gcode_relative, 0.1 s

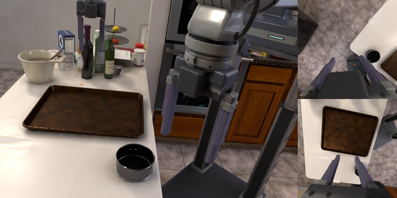R 644 -306 288, -1 0 -100, -77 64 0, 48. L 793 170 288, 0 0 -100, 0 -100 0, 80. Camera 1099 324 531, -69 -56 -47, -68 73 12

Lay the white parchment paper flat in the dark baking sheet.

T1 G91 G1 X12.7 Y17.3 Z0.0 A0.0 B0.0 C4.1 S48.0
T2 G91 G1 X0.1 Y0.4 Z-0.3
